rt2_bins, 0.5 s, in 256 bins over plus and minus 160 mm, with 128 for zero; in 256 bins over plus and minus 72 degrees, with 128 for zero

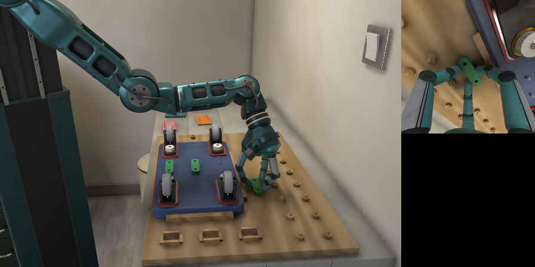R 366 449 842, 0 0 -100, -100 4 0, 35, tips 0 -26 153, 22 13 153, -22 13 153. Base. Camera 922 -138 1323, -75 53 -40, 59 81 -1

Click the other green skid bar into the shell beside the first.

0 128 128 128 128 128 128 242 128 137 128 124 126 128 136 124 128 128 128 128
